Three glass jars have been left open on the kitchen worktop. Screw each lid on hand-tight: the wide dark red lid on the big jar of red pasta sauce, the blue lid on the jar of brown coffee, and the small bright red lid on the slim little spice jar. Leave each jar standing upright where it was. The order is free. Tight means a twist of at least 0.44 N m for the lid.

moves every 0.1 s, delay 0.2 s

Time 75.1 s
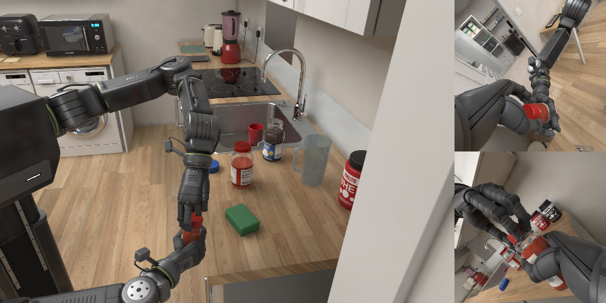C530 R475636391490500599599500510000t520536599i520553602m505528582r494527580l476546593e383631334 L476622385500600500514500599035t513481604i520436606m505431605r492464547l482465543e461569479

Rt500517492r503496492l501497500 Lm500501500r500501504l501502504
Ri500496499 L499499500500500501500m500503500l500500503
L501499499498500506500r500500502
L503499498495500511500r500500502l500500501
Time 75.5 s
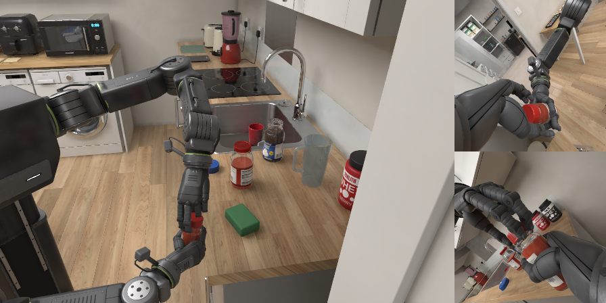C530 R475636392490500599599500510000t521536599i520553602m505528581r495526579l477543592e383631334 L476622385500600500514500599049t513491604i520430606m505427605r492466552l482467547e461569478

L505499498494500513500l500500501
L505499498494500513500r500500502
L503499499496500509500l500500501
Ll501501501
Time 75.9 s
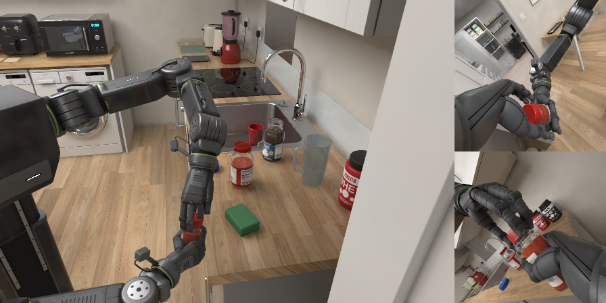C530 R475636392490500599599500510000t521536599i521553602m505527581r495526579l477543592e383631334 L477622384490599496514505599049t513491604i520430606m505429605r492466554l482467548e462572478

Ll501501501
hold
hold
hold
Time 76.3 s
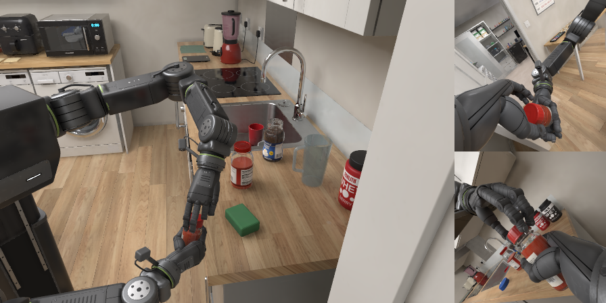C530 R475636391490500599599500510000t521536599i521553602m505527581r495526579l477543592e383631334 L478622384482598493514510599049t513491604i520430606m505429605r492466555l482467550e462573478

hold
hold
L498500500
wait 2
L500499501495500502500t499495500i500504500m501505500
L501499502490499504500
L501500503488499505500t500495500i500504500m500505500
L501500503489499504500t500496500i500505500m500506500
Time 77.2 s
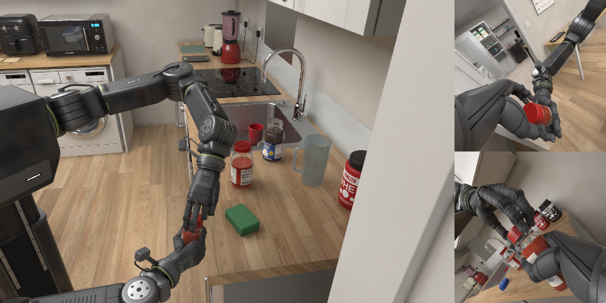C530 R475636391490500599599500510000t521536599i521553602m505527581r495526579l477543592e383631334 L478622384482598492513511598047t513490604i520431606m505430606r492466555l482467550e462574478

Lt500496500i500505500m500506500
L499499500496500501500t500496500i500506500m500506500
Lt500501500i500503500m500500499
Lt501486497i499507498m500508497r500500499l500500499
